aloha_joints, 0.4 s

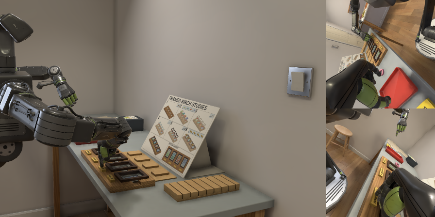R joints 67 78 -82 118 126 -53 -69, 327 -206 43, -2 22 -98, 0 98 22, 0, tips 21 44 80, 18 45 124, 6 44 74, -10 40 66, -22 38 60. L joints 70 106 -64 125 132 -63 -90, 314 337 164, 42 -4 -91, 9 100 0, 38, tips 15 -11 125, 15 -82 125, 6 -44 74, -10 -41 66, -21 -39 60. Torso joints 343. Base. Camera -1 -1382 461, 43 89 -16, 90 -44 3
[1.225, 1.853, -1.121, 2.187, 2.297, -1.097, -1.578, 0.39, 0.015, -0.011, 0.125, 0.015, -0.082, 0.125, 0.006, -0.044, 0.074, -0.010, -0.041, 0.066, -0.021, -0.039, 0.060, 1.164, 1.362, -1.438, 2.065, 2.194, -0.925, -1.203, 0.00, 0.021, 0.044, 0.080, 0.018, 0.045, 0.124, 0.006, 0.044, 0.074, -0.010, 0.040, 0.066, -0.022, 0.038, 0.060, 0.343, 0.000, 0.000, 0.000]

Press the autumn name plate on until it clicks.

[1.226, 1.851, -1.117, 2.186, 2.296, -1.100, -1.573, 0.39, 0.015, -0.011, 0.124, 0.015, -0.083, 0.125, 0.006, -0.044, 0.075, -0.010, -0.041, 0.066, -0.021, -0.039, 0.060, 1.163, 1.365, -1.438, 2.066, 2.183, -0.932, -1.197, 0.00, 0.021, 0.045, 0.081, 0.017, 0.049, 0.125, 0.006, 0.043, 0.074, -0.010, 0.040, 0.066, -0.022, 0.038, 0.060, 0.342, 0.000, 0.000, 0.000]
